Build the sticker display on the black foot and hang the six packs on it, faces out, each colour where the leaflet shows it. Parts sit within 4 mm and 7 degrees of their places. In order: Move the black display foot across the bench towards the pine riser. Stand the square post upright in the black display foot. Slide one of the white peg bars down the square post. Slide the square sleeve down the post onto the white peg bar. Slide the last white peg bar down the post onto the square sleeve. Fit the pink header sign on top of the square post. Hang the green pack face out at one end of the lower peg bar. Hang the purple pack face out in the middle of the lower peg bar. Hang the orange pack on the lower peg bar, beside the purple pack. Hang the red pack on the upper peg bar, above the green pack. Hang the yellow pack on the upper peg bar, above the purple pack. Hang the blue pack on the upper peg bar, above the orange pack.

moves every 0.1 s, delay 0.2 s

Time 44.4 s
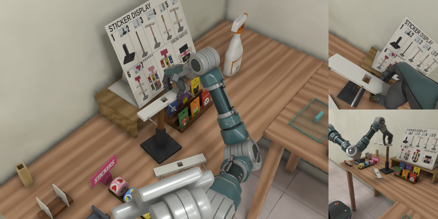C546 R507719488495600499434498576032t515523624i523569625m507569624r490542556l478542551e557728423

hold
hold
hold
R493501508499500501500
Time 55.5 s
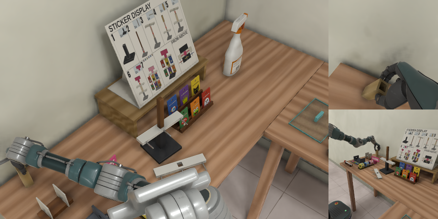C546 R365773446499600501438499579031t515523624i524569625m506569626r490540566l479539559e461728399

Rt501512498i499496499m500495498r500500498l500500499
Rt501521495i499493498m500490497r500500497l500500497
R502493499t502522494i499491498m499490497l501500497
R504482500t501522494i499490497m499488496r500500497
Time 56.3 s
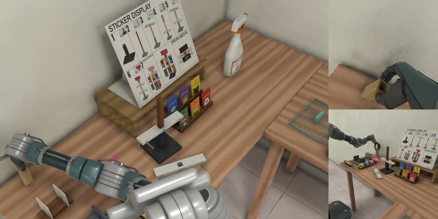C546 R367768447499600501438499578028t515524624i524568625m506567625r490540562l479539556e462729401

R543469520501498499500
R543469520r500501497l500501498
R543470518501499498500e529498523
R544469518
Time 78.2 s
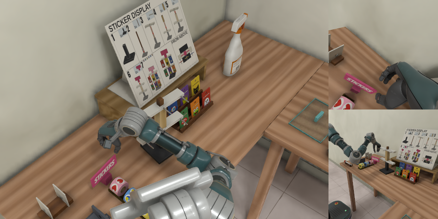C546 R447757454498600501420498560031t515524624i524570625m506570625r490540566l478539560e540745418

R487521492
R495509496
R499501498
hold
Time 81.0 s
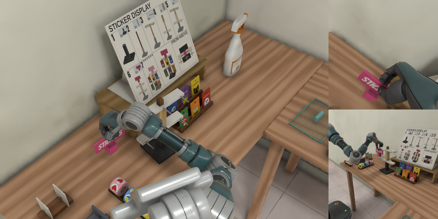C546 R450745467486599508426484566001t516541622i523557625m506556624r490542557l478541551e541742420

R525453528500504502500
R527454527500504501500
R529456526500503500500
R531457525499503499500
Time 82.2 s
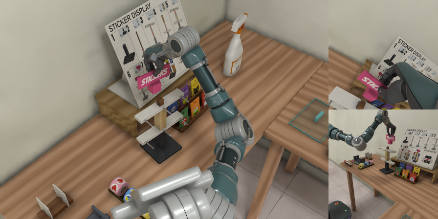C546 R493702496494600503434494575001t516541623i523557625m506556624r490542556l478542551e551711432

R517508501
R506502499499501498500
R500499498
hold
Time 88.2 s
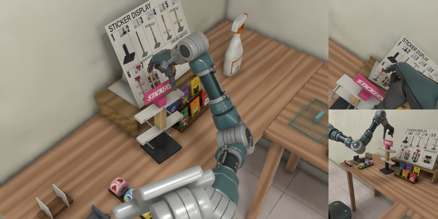C546 R495705490495600505428493569072t515488623i516605624m506544575r490540566l479539560e552719431

B493473491
B492469490
B491466488
B490462487
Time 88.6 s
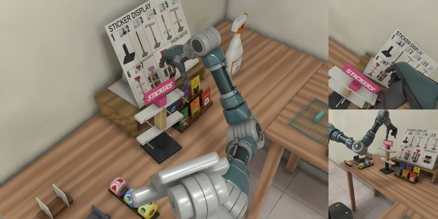C546 R506705498495600505430493571072t515488623i516605624m506544575r490540566l479539560e562719437

B489460486
B489457486
B488455485
B488453484
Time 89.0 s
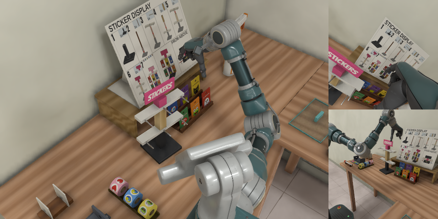C546 R524705509495600505432493573072t515488623i516605624m506544575r490540566l479539560e577719446

B487452483
B487452483
B487451484
B487451484
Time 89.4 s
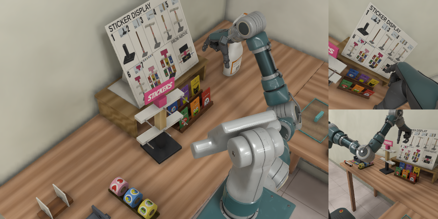C546 R547705522495600505436493576072t515488623i516605624m506544575r490540566l479539560e597719457

B487451484
B487451483
B487452483
B487454484
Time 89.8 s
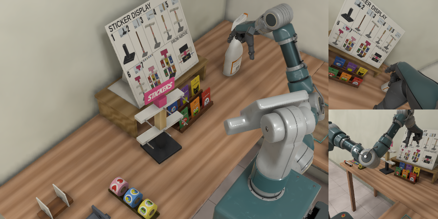C546 R571705535495600506439493579072t515488623i516605624m506544575r490540566l479539560e619719467

B488457485
B489459486
B490461487
B491464488
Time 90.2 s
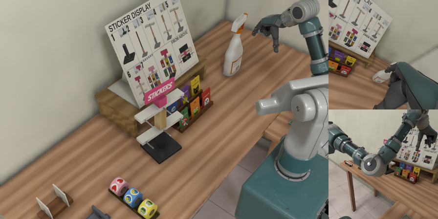C546 R596705546495600506443493582072t515488623i516605624m506544575r490540566l479539560e640719476

B492467489
B492471490
B493474492
B494479493
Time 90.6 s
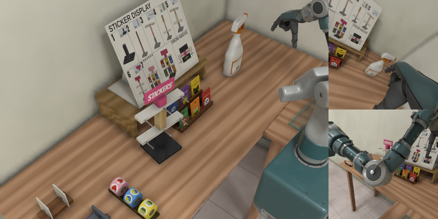C546 R617705554496600506446493584072t515488623i516605624m506544575r490540566l479539560e660719484

B496483494
B497487495
B498491497
hold
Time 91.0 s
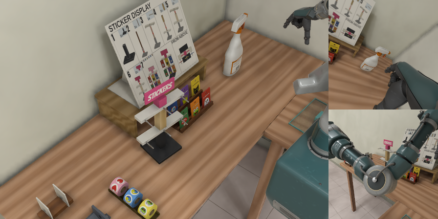C546 R627705558496600506448493585072t515488623i516605624m506544575r490540566l479539560e667719486

hold
hold
hold
hold
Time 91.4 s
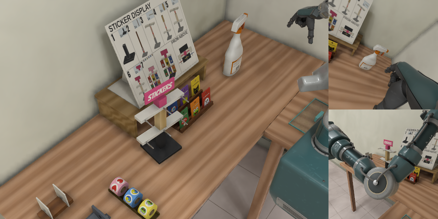C546 R630705559496600506448493585072t515488623i516605624m506544575r490540566l479539560e670719487

hold
hold
hold
hold
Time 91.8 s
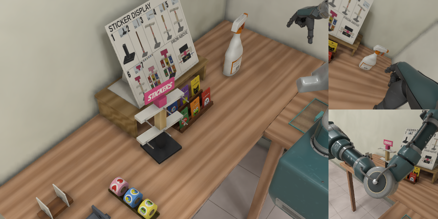C546 R630705559496600506448493585072t515488623i516605624m506544575r490540566l479539560e670719487

hold
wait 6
R488506493499499501500t500501501i499494502
R475513488499498501500t500506502i499487502
R462521483498497502500t500512501i499483501
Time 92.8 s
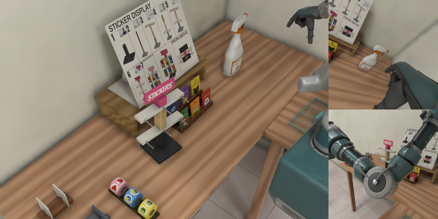C546 R628705558495600506448493585071t515488623i515605624m506544575r490540566l479539560e669719487

R455523481498496502500t500514501i500488500
R452526479497496502500i500491499
R452526479497496503500i500490500
R452526479497496503500t500503498i500488500
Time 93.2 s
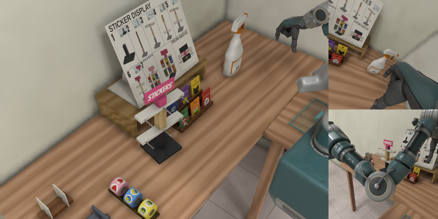C546 R611715551493600503444494583048t515503626i515587625m506544575r490540566l479539560e665727486

R452526480497496503500t500508499i500488500
R452526481497496503500t500511500i500488500
R452526481497496503500t500512500i500488500
R451526482497495502500t500511500i501488500
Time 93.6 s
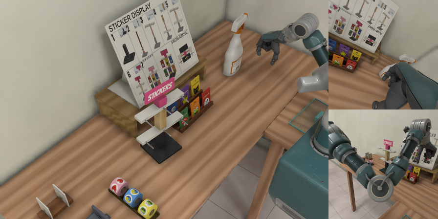C546 R592726543490599497440496580033t515510624i515573625m506544575r490540566l479539560e658734486

R451526482497495502500t500510500i500494500
R451527483497496503500t500510500i500495500
R452527484497496503500t500510500i500498500
R451528485497496502500t500508500i500499500
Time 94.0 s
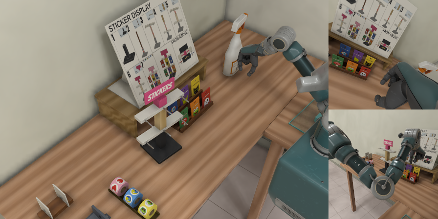C546 R574736537488599493435497576017t515521624i515563626m506544575r490540566l479539560e651738486

R451528486497496502500t501504499i501493498m500500499l500500499
R451528487497496502500t500501500i500499500m500500499l500501500
R451528489498496503500t500501500i500499500
R451528490498496503500t501508498i501494498m500500499r500501499l500500499
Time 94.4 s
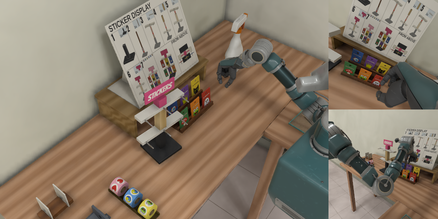C546 R551749531486598487431500572006t515530624i516557625m506544574r490540566l479539559e636746485

R451529490497496502500t500501500i500502500m500500501r500501500l500499500
R451529492497496502500t500502500i500499500m500500501
R453529493498496502500t500506498i501495498m500500498r500500498l500500499
R461524494498497502500t501514496i502486495r500500497l501500497
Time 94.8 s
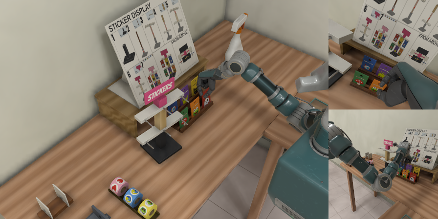C546 R534759527484597482427501568002t516534623i516557624m506544574r490541565l479539559e626750483

R472516496t499499501i499504501m500500501r500500501l500500501
R485508498m500500502r500500502
R495502499500500501500l500500502
Rt500497501
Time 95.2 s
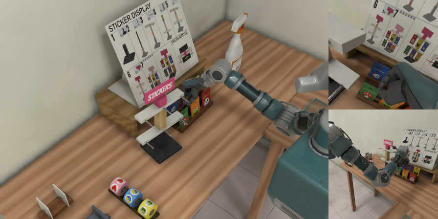C546 R519768525483596479424501565000t515538623i517554624m506544573r490540565l479539558e614751481

hold
Ri500501500
hold
R500501498
R501507497
R502513497
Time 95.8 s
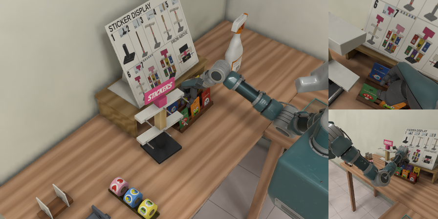C546 R518769525482596479424501565004t515533625i516560625m506544574r490541566l479539560e613751480

R502516497
R502514497500500499500
R501508498
hold
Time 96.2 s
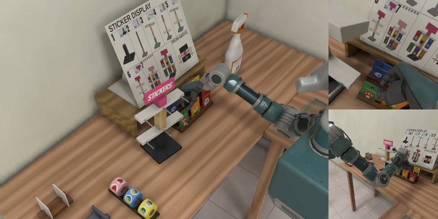C546 R519773525483596479424501565004t515533625i516560625m506544574r490541566l479539560e614753479

hold
R500499498
Rt500504499i500498500
Rt500506500i500496501
Ri500496500
Rt500504500i501494500
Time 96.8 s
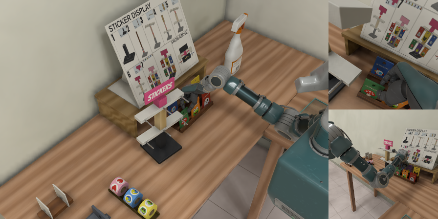C546 R519775525483596478424501565004t515533625i516560625m506544574r490541566l479539560e614753478

Rt500505500i501493499
Rt500502499i500497499
R500497499t501505498i501496498m500500498r500500498l500501498
R498487500m500500497r500500497
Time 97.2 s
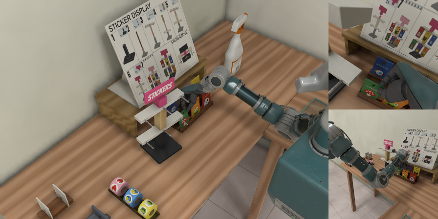C546 R519775525483596479424501565000t515538625i516555626m506544574r490541566l479539560e614753478

R498474500t501507498i501494498m500500497l501500497
R503470498501499501500i501494499m500500497r500500497l501500498
R511473493
R522475482501500502500
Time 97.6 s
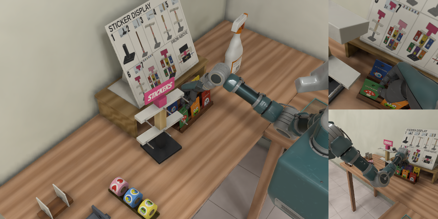C546 R519770525483596479424501565000t515539624i517555625m506544572r490541563l479539557e613752480

R530474472501500503500t500506499m500500498r500501499l500501499
R532476462502500503500e531511488
R527478456502500503500
R516483450501500503500
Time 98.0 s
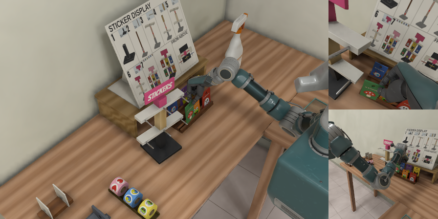C546 R526760519481596480424498565000t515539625i517555626m506544569r490541562l479540556e621752480

R506487446501500502500
R495492444502501502500
R486496444503502503500
R477500446502502503500
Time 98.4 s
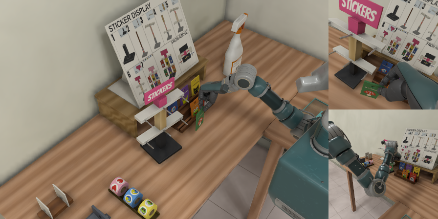C546 R534753501476596483425493565000t515540625i517555626m506544568r490541561l479540555e629757474

R472503449502502503500
R465506455503502503500
R460510460503503502500
R455514467504504502500t502506498
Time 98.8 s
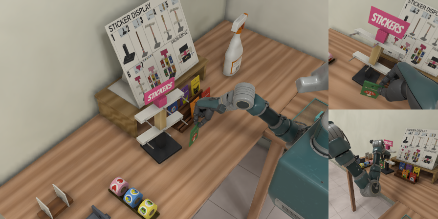C546 R525753477471595488427487567000t515540625i517555626m506544568r490541561l479540555e619764464

R453518473504504503500e470503487
R453521480504504503500e476494504
R457522488504504502500e479487517
R466518498503503502500e483485520
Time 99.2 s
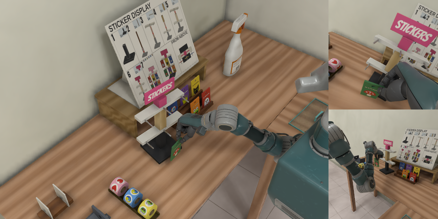C546 R509758466468595494431482570000t515540625i517555626m506544568r490541561l479540555e609766458

R476513505e489490513
R488506505
hold
R500499499
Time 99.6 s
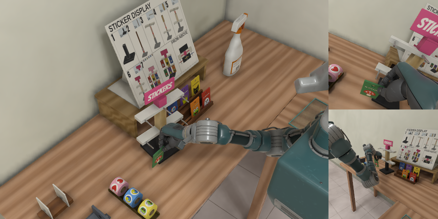C546 R494766465466594499435477572000t515540625i517555626m506544568r490541561l479540555e601761464

hold
hold
hold
R500500499
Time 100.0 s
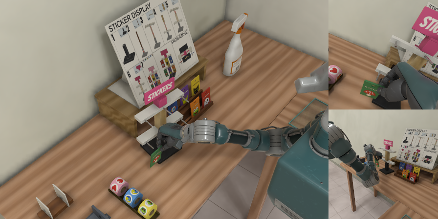C546 R493766465465594498434477572000t515540625i517555626m506544568r490541561l479540555e601761464

R500501499
hold
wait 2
R499499500500503500500
R498499501499506500500
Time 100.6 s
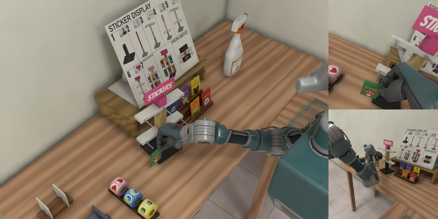C546 R493766465465594498434477572000t515540625i517555626m506544568r490541561l479540555e601761464

R496499503498507500500
R495499504499507501500
R492498508500505501500
R490499511
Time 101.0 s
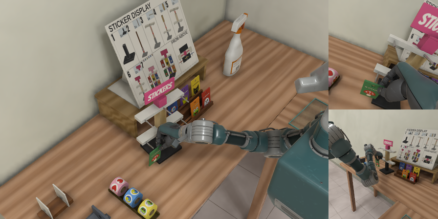C546 R492766466465594499440478577000t515540625i517555626m506544568r490541561l479540555e599761462

R488499512500501500500
R490500510
R494499505
R498499501
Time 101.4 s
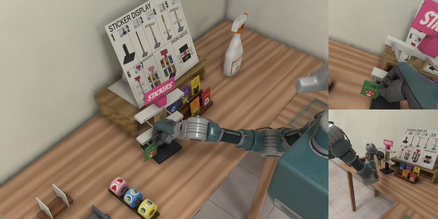C546 R488766471465594500443478579000t515540625i517555626m506544568r490541561l479540555e596760462

hold
hold
R499501499t501503499i500497499
R499502499t500501500i500499500
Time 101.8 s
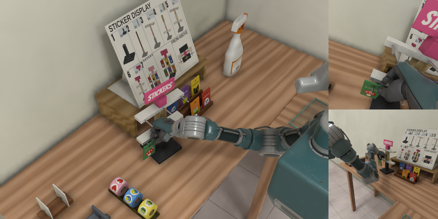C546 R487766472465594501443478579000t515540625i517555626m506544568r490541561l479540555e595760462

Rt500499500i500501500
Rt500498500i500502500
Rt500498500i500502500
Rt500497500i500503500
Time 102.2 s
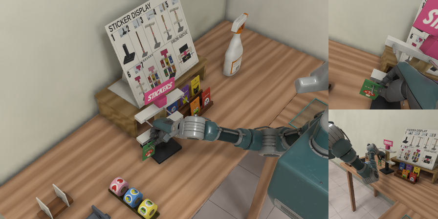C546 R487766472465594501443478579000t515538625i516556626m506544568r490541561l479540555e595760462

R501497498t500495500i499505500m500500502r500500502l500500502
R501494497i499504499m500500504r500499503
R501494498m500499504
R500496498i500501499m500499503r500499503l500500502
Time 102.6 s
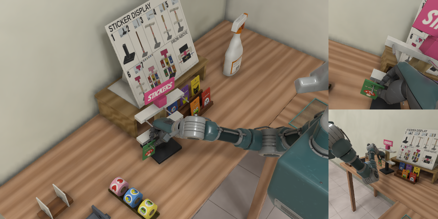C546 R487765472465594501443478579003t515534625i516560626m506544570r491541563l479540557e594760462

Rt500500499m500500502
Rm500500502
Rl500499501
hold
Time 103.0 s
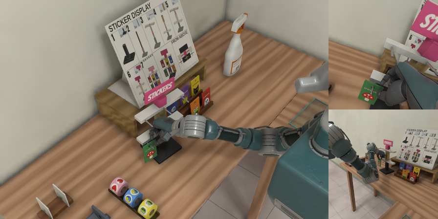C546 R487764472465594501443478579004t515533624i516561625m506543573r491540565l479540558e594759462

hold
hold
hold
hold
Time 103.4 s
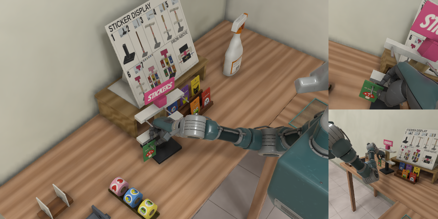C546 R487764472465594501443478579004t515533624i516561625m506543574r491540566l478539559e594759462

R503497495502500502500
R508495489504500504500e509503500
R517495480
R525497476
R529499486499499500500
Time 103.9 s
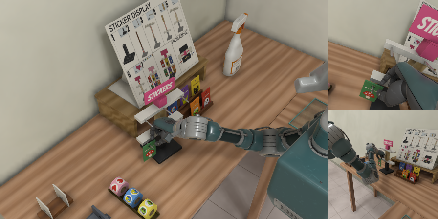C546 R488763470462593503444475579004t515533624i516561625m506543574r491540566l478539559e596760462

R532501501498498500500
R538501517496497499500
R545501525495496499500e550494522
R549499530495495499500
